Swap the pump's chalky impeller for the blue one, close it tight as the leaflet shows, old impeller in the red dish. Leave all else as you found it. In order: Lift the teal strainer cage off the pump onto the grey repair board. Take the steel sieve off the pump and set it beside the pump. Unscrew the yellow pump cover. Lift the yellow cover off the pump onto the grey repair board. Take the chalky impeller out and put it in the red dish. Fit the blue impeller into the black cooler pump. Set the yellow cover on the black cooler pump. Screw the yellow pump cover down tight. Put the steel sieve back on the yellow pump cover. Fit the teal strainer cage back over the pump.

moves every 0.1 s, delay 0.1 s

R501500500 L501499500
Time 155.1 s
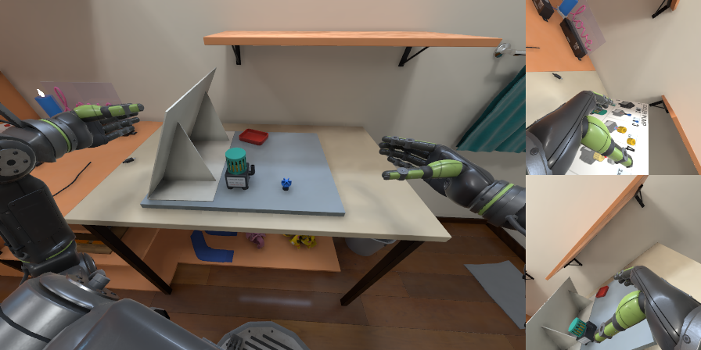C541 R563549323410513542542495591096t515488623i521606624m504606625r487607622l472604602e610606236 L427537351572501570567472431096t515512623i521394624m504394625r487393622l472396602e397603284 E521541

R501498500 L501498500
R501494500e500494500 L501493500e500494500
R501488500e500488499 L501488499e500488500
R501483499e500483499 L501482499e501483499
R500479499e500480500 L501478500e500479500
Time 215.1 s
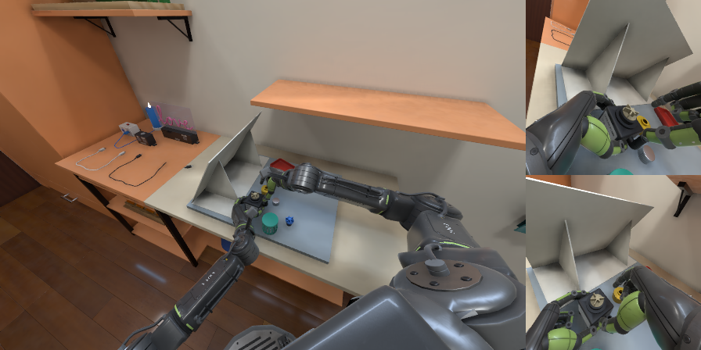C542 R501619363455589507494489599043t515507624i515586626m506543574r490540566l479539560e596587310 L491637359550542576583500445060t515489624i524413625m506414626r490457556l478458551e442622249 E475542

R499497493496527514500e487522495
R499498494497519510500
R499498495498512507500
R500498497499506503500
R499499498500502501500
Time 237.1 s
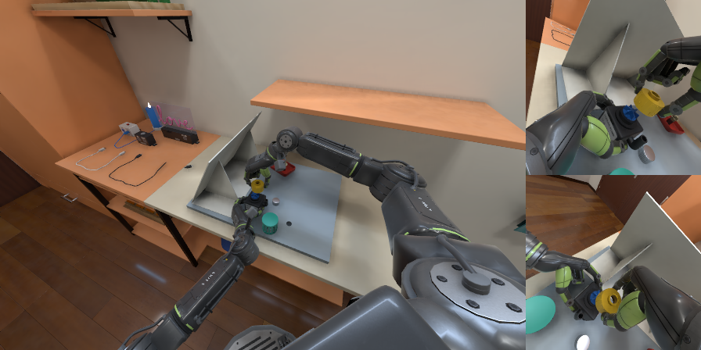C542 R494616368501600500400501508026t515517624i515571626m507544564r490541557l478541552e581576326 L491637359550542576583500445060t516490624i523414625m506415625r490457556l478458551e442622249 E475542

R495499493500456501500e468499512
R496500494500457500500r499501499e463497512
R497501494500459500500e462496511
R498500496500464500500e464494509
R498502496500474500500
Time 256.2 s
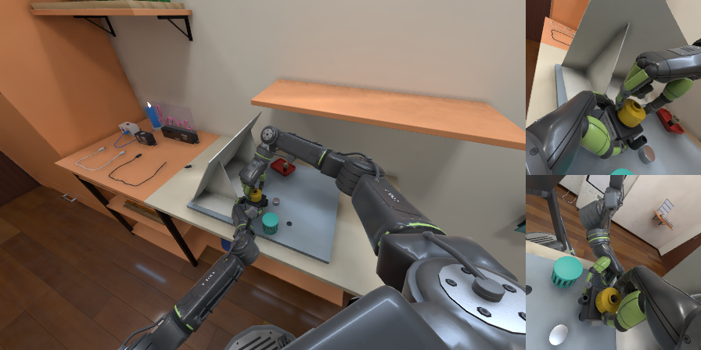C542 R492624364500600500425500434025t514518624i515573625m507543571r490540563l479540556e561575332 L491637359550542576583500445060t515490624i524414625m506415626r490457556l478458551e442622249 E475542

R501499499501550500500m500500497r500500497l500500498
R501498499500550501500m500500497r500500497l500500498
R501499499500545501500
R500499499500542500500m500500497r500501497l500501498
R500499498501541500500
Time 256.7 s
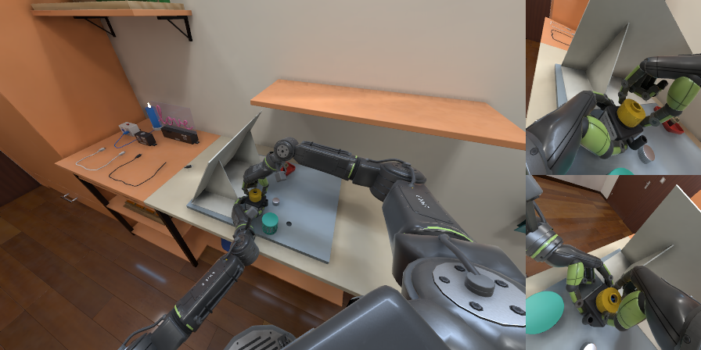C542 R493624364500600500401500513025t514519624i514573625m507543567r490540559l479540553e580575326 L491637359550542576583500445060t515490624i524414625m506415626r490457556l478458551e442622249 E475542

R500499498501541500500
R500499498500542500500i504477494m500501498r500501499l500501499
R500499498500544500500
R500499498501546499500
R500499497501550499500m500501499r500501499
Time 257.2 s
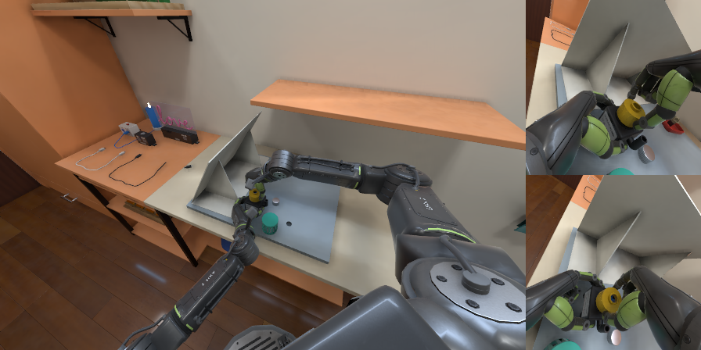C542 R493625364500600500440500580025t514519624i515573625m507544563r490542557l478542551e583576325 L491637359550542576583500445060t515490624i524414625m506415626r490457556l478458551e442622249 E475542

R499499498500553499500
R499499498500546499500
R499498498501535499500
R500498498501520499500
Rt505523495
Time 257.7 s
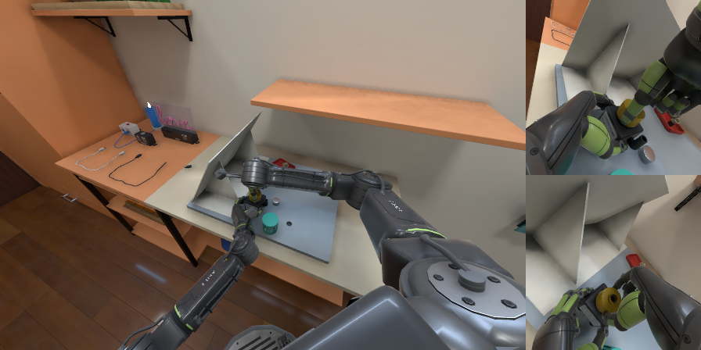C542 R493625364499600501513499599025t514519624i515573625m507545562r490542556l478542551e567584328 L491637359550542576583500445060t516490624i524414625m506415626r490457556l478458551e442622249 E475542

hold
hold
R499499498500499499500t503517496i502482496
R499499498500498500500t500506499i500494499
R499498498500496500500t499499500i500501500
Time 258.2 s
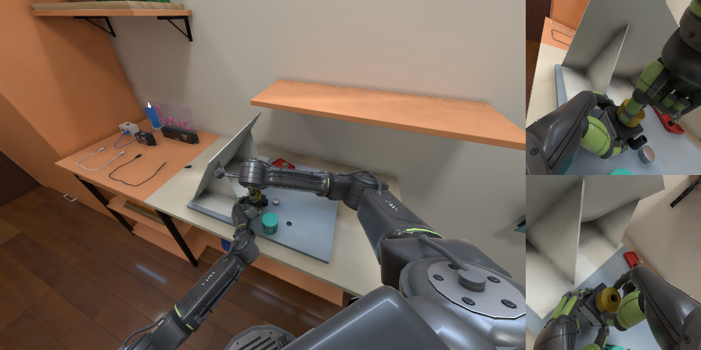C542 R494625364500600501515499599026t516519624i515573625m507545562r490542556l478542551e566584328 L491637359550542576583500445060t516490624i524414625m506415626r490457556l478458551e442622249 E475542

R499499499500492500500t499497500i500503500
R499499499500483500500t500495500i501504500e515492499
R499499499500472500500t500492500i501507500m500499505r500500503l501498502
R500498500500459500500t500495500i500506500m500498507r500499504l501498503
R500499500499450500500i500503500m500499508r500500505l500498506
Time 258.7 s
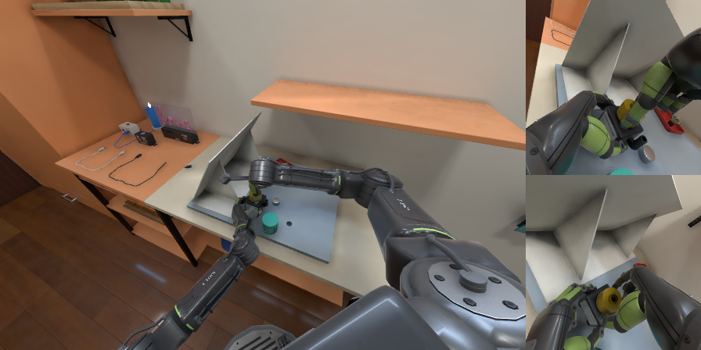C542 R493625364500600500481500598036t515512624i515581625m507544565r490542558l479540552e572581327 L491637359550542576583500445060t515490624i524414625m506415626r490457556l478458551e442622249 E475542

R499498500500450500500m500500506r500499504l500499505e528481494
R498498500500454501500m500500504r499500503
R498498500500457501500t500501500m499500503
R499498500500460501500r500500502l501500502
R499498500500461501500m500500501
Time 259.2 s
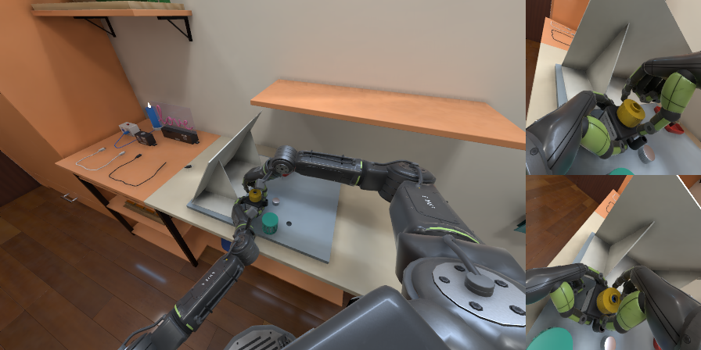C542 R493625364501600500413500549037t515511624i515582625m506543574r490542563l478539558e584574325 L491637359550542576583500445060t515490624i524414625m506415626r490457556l478458551e442622249 E475542

R499499499500460500500l500500501
R498499498500458500500r500499501
R498498498500456500500
R498498498500451500500r500499501
R498499498500447500500e453497515
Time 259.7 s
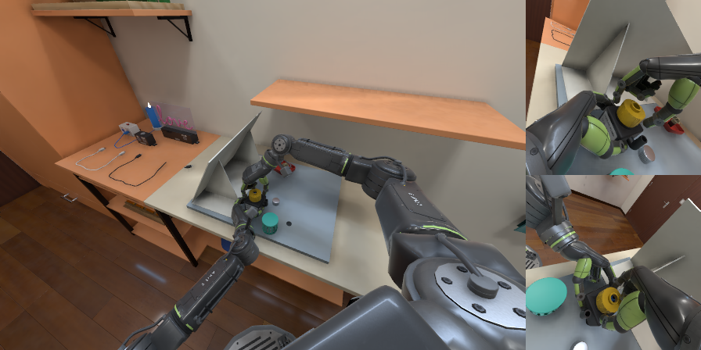C542 R492624364501600500404501473037t515511624i515582625m506543574r490541565l478539559e576574328 L491637359550542576584500445060t515490624i524414625m506415626r490457556l478458551e442622249 E475542

R498499497500453501500
R499498498500464501500
R501499498500479500500
hold
hold
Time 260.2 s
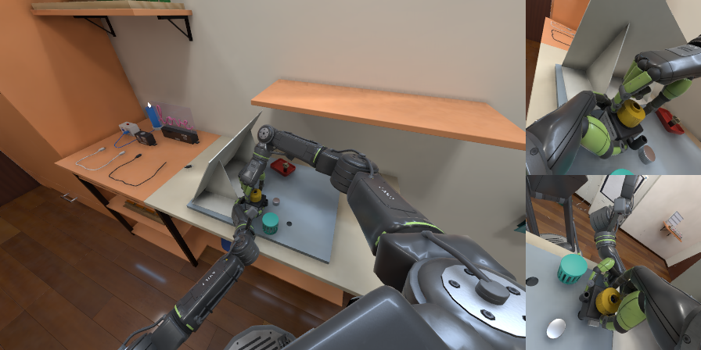C542 R492625363499600500440499420037t515511624i515582625m506543574r490540566l478539559e557573333 L491637359550542576583500445060t515490624i524414625m506415626r490457556l478458551e442622249 E475542

hold
Rt500505500i500495500
R499499499500501499500t500512500i500488500
R499498499500502499500i500488500
R500498499501503500500t500503500i500493500
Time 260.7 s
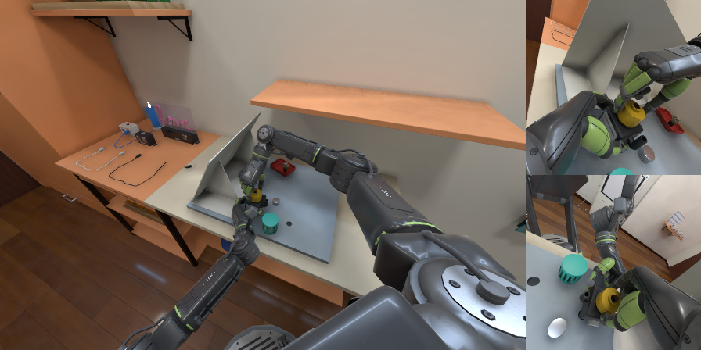C542 R492625364500600500439500421027t515517625i515575626m506543574r490540566l478539559e556573333 L491637359550542576583500445060t515490624i524414625m506415626r490457556l478458551e442622249 E475542

R500499498501503500500t501515497i502486497m500500499r500500499l501500499
R500499498500505500500t503532490i504469489m500500497r500500497l501500497
R499499499500514500500t505544482i506458481
R500498499500523500500m500500497r500500497l501500497
R500498499500533500500t506546481i507457480m500500497r500500497l501501497
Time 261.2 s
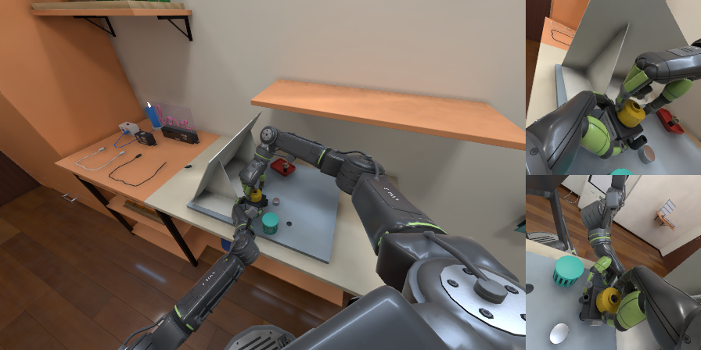C542 R492625364500600500427501432024t514519624i516573625m506543571r490540563l479539557e560574333 L491637359550542576583500445060t515490624i524414625m506415626r490457556l478458551e442622249 E475542

R500499499500542500500m500500497e540499489
R500499499501546500500m500500497r500500497l500500498
R500499499501546500500m500500497l500500498
R500499499500544501500t506544482m500500497r500501497
R500499499500541501500
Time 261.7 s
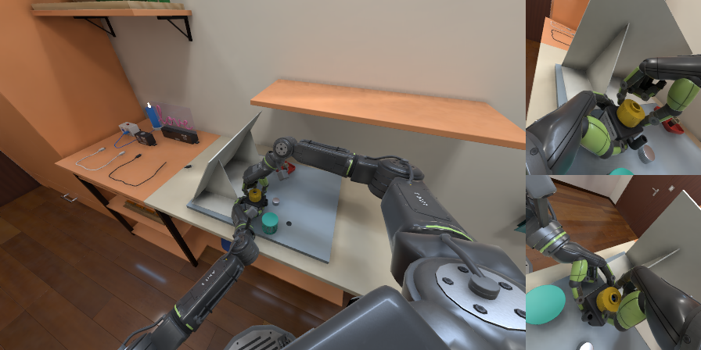C542 R493625364501600501400501504024t515520624i514574625m506544567r490540559l479540553e579573327 L491637359550542576583500445060t516490624i524414625m506415626r490457556l478458551e442622249 E475542

R499499499500536501500t505544482m500500497l500501499e511504493
R499498499500530500500
R500499499500527500500m500501498r499501499l500501499
R500499499500528500500
R500498499500527500500
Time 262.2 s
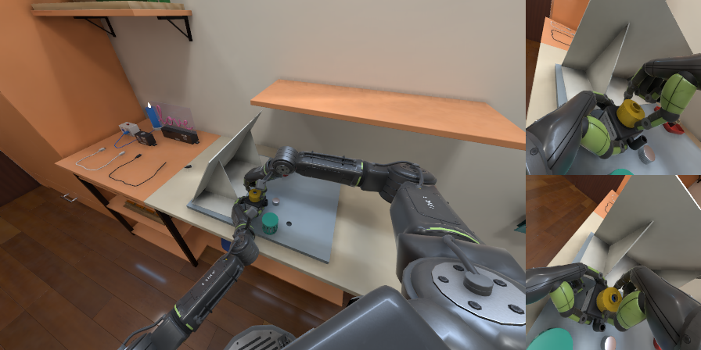C542 R493625364500600500420500560024t515520624i514574625m507544563r490541557l478541552e585574324 L491637359550542576583500445060t515490624i524414625m506415626r490457556l478458551e442622249 E475542

R500498499500523500500m500501500r500502499l500501499
R500498499500521500500
R500498500501522500500
R500498499501520500500
R500499499500516500500
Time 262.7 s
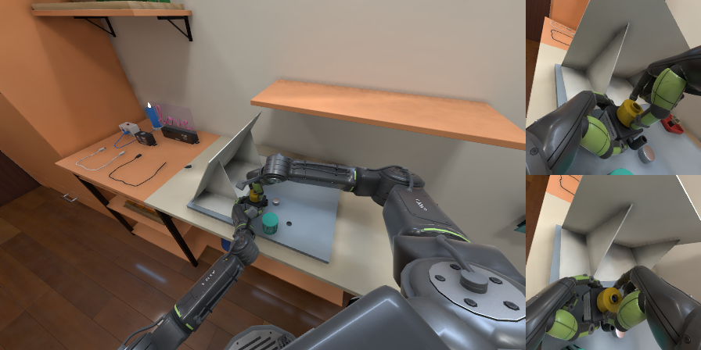C542 R493625364499600501452499588024t512520624i515574625m506545563r490543556l478542551e581577325 L491637359550542576583500445060t515489624i524414625m506415626r490457556l478458551e442622249 E475542

R500499499500513499500
R501498499500513499500
R501498499500511500500
R501499499500508500500
R500499499500506499500t512544482
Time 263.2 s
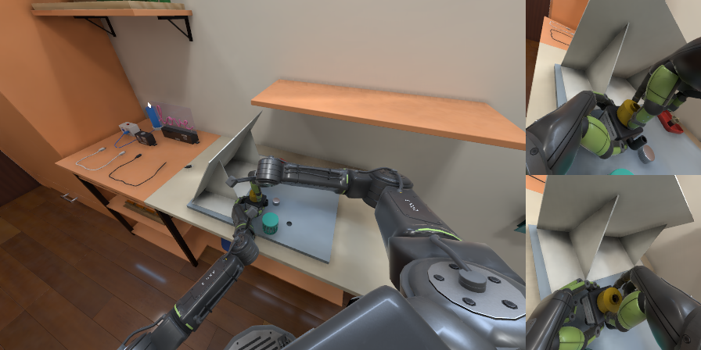C542 R493625364499600500473499596024t510521624i515574625m506545563r490543556l478542551e577580326 L491637359550542575583500444060t515489624i524414625m506415626r490457556l478458551e442622249 E475542

R500499499500505499500
R501498500500504500500
R501498500500505500500 Lt504453486i497525496m500524494
R501498499500505499500
R500499499500505499500
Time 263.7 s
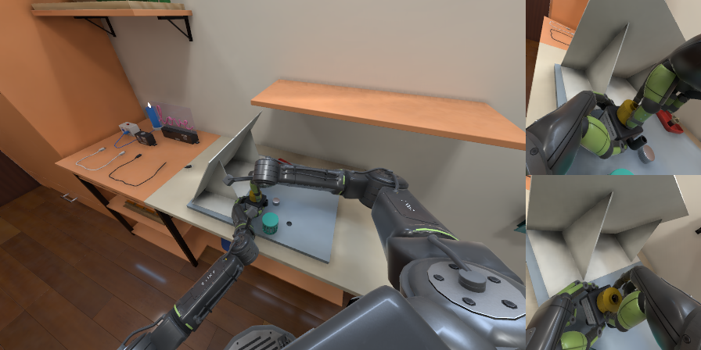C542 R493625364499600500481500598024t511521624i516574625m506545563r490543556l478542551e575581327 L491637359551542575583500444060t515489624i524414625m507414626r490457556l478458551e442622249 E475542

R500499499500505500500
R501499499500505500500t513544481
R501498499500505499500
R501498499500506499500
R501499500500506500500t515544481
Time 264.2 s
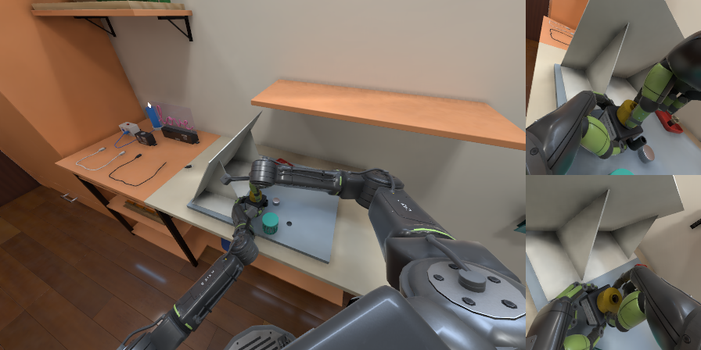C542 R493625364500600500488500599024t509521624i516573625m506545563r490543556l478542551e573582327 L491637359551542575583500444060t514489624i524414625m507414626r490457556l478458551e442622249 E475542

R501499500500505500500
R501498499500504500500
R500499499500500500500t517545481 L500499499500500500500
Lt507454486m498525493
hold
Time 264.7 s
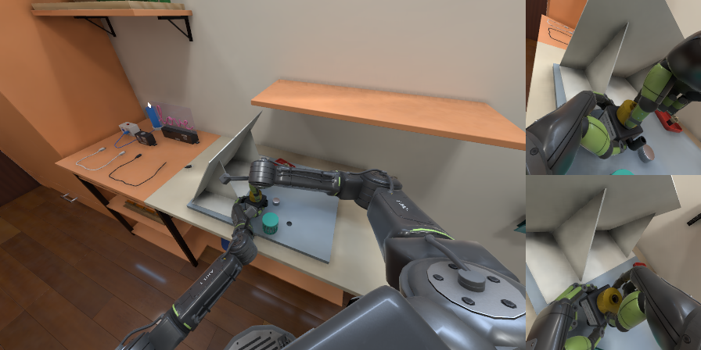C542 R493625364499600501490499600024t510520624i517573625m506545563r490543556l478542551e572582327 L491637359552542574582500443060t514489624i524414625m507414626r490457556l478458551e441622249 E475542

hold
Rt517545480
Rt517544482i505457481
Rt509522495i501478494
R499498499500503500500t499500500i499500500
R499498499500504500500t500498500i500503500
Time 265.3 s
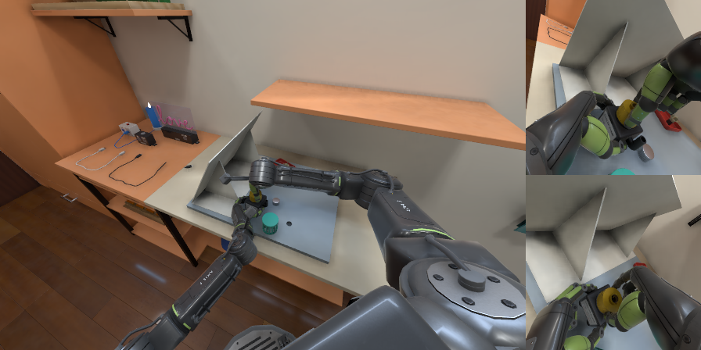C542 R493625364499600501490499599024t510520624i517573625m506545563r490543556l478542551e572582327 L491637359552542574582500443060t514489624i524414625m506414626r490457556l478458551e441622249 E475542

R499499499500504500500t501497500i500505500
R499499498500503500500t504488499i500512500m500499503r500498502l500499502
R499499498500503500500t506485500i499513500m500498507r500499504l500499503
R499494498t504490500i498506500m500498507r500498507l501498506
R499488499t502498501m500500506l501499503
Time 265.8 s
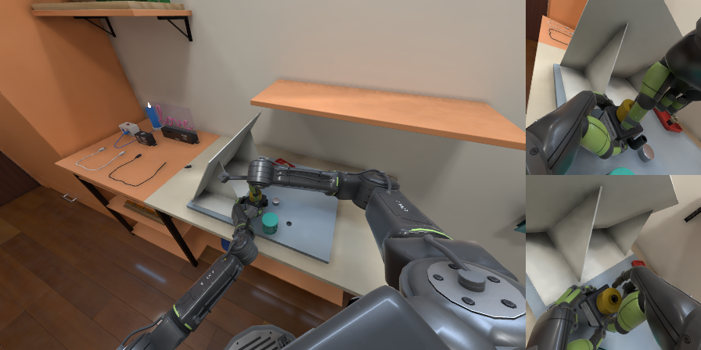C542 R493625364499600500496500600042t512508624i517585626m506544566r490542558l478541552e571583327 L491637359551542575583500443060t516489624i523414625m506415626r490457556l478458551e441622249 E475542

R506484499t501502501i499499500m500500505r500500504
R517486500t501503500r500500502l500500502
R531498501r500500502l500500503
R541515501t500501500l500500502
R541522500501504506500r500499501l500500502
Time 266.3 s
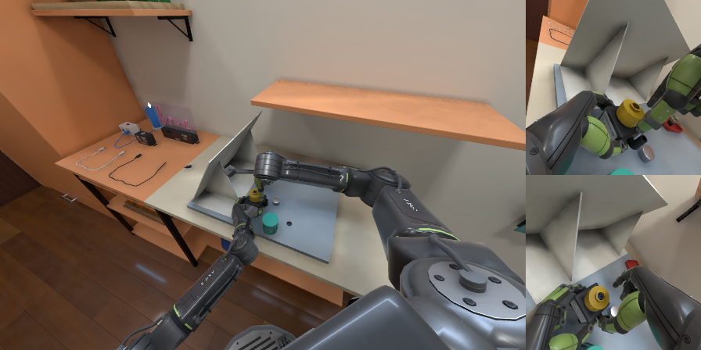C542 R501620364499600501496499600043t515507624i515586625m506543574r490541564l478540557e578580326 L491637359551542575583500444060t516490624i523414625m506415625r490457556l478458551e442622249 E475542

R534519500503510515500r500499501e544496474
R526514499505515523500
R521511498506519529500l501499501
R517509497506520530500
R514507497505518527500 Lt504453486m500524494
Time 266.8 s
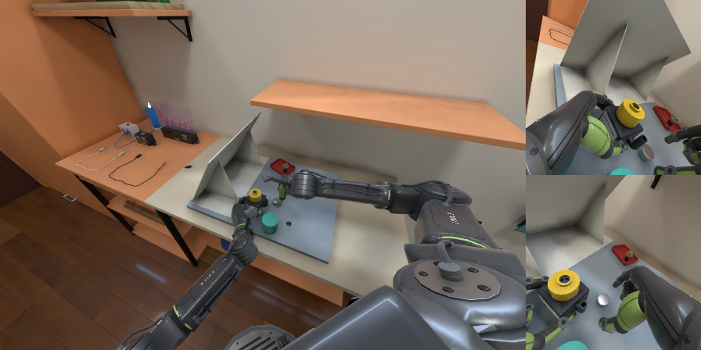C542 R516630365469594510518495598043t515507624i515586625m506543574r490540566l478539560e600578312 L491637359551542575583500444060t516490624i523414625m506415625r490457556l478458551e441622249 E475542

R510505498504513522500
R507504498503510515500
R503502498502506509500
R501500499
hold
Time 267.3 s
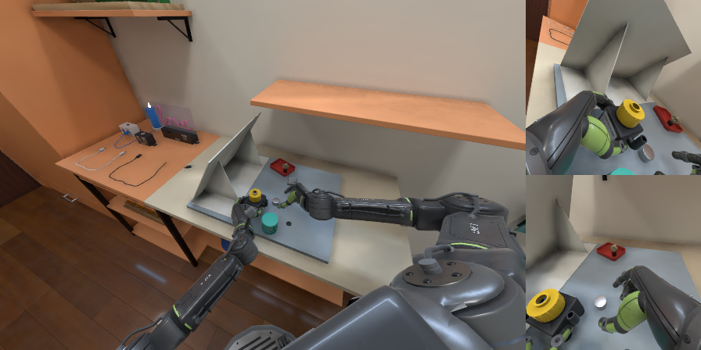C542 R521632365442577526540500592043t515507624i515586625m506543574r490540566l479539560e607578304 L491637359551542575583500444060t516489624i523414625m506415626r490457556l478458551e441622249 E475542

hold
hold
R496503501t500504500i500495500
R493508503
R491511504t500504500i500495500
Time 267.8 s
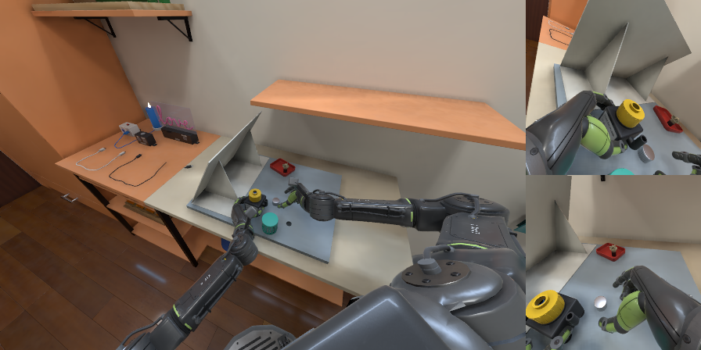C542 R520633366441577526541500591041t515508625i515585625m506543574r490540566l479539560e607579304 L491637359551542575583500444060t515489624i523414625m506415626r490457556l478458551e441622249 E475542

R490513505t500504500i500495500
R490513505i500495500 Lt503453486i499525496
R491511504500499500500t500503500i500495500
R493507503t500504500i500495500
R495504502t500504500i500495500
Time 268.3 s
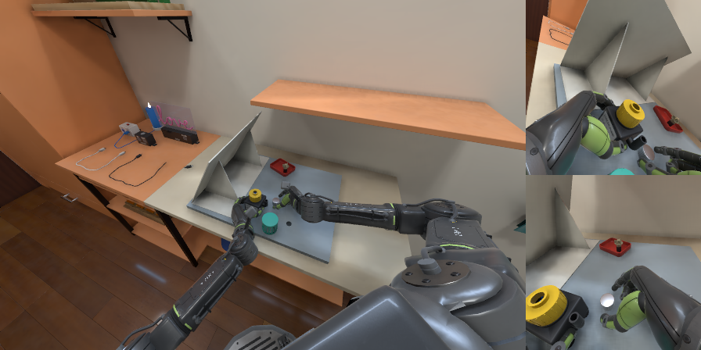C542 R516640369441577526540500592031t515514624i515577625m506543574r490540566l479539560e602586305 L491637359551542575583500444060t515489624i524414625m506415626r490457556l478458551e441622249 E475542

Rt500504500i500495500e498499503
Rt500504500i500495500
Rt500504500i500495500
Rt500505500i500494500
Rt500505500i500494500
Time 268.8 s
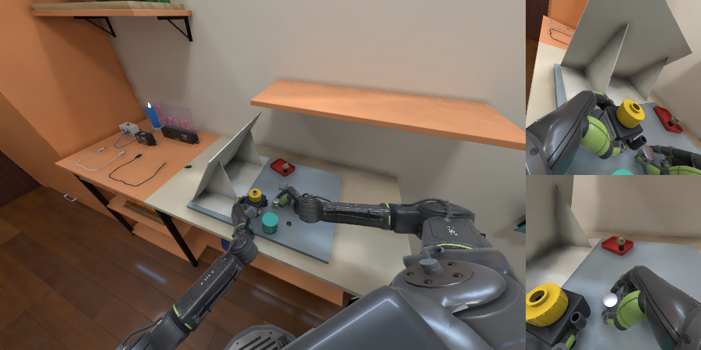C542 R514642369441577526540500592022t515520625i515569626m507543574r490540566l479539560e601586306 L491637359551542575583500444060t514489624i524414625m506414626r490457556l478458551e441622249 E475542

Rt500512500i500494500
Rt500502499i500497499
Rt500507498i501491497m500500499r500501499l500501498
Rt501512496i502483494m500500497r500500497l500500497
R500497499t502517496i503483495l501500497
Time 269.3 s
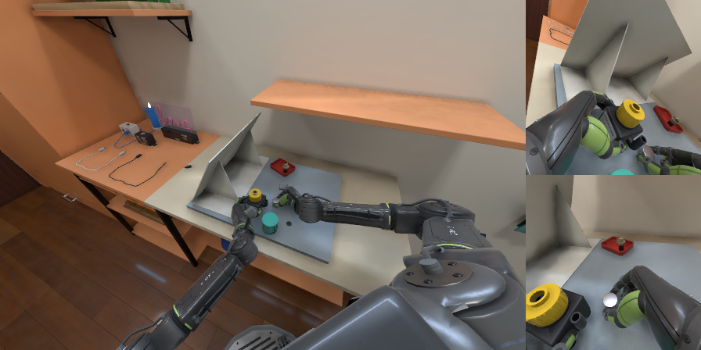C542 R515642369441577526540500592015t515524624i515564625m507543574r490540566l479539559e601586306 L491637359551542575583500444060t514489624i524414625m506414626r490457556l478458551e441622249 E475542

R499488499t502518496m500500497r500500497l501500497
R499477499m500500497r500500497 Lt505454486
R500465499m500500497r500500497l500500498
R498456498i502483494m500500497r500500497l500500498
R494450495
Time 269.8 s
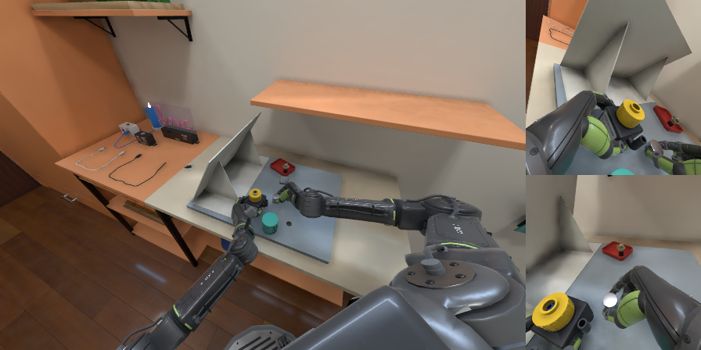C542 R515633369441577526540500592014t515525624i516564625m507543569r490540561l479539555e603583307 L491637359551542575583500444060t515489624i524414625m506414626r490457556l478458551e441622249 E475542

R487453491m500500497r500501497l500501498
R478470484e488501512
R472487480m500500497l500501498e481511513
R476496483e482513510
R485499488m500501498r499501499l500501499
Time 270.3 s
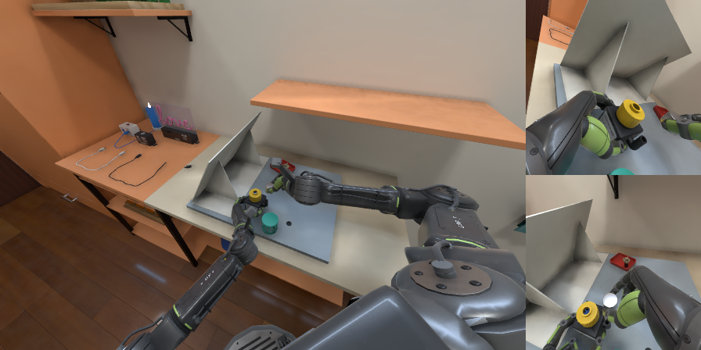C542 R506615363441577526540500592014t515525624i515563625m507543565r490541557l479540552e599581312 L491637359551542575583500444060t515489624i524414625m506415626r490457556l478458551e441622249 E475542

R493499494
hold
R500499499m500501500r500502499
hold
hold
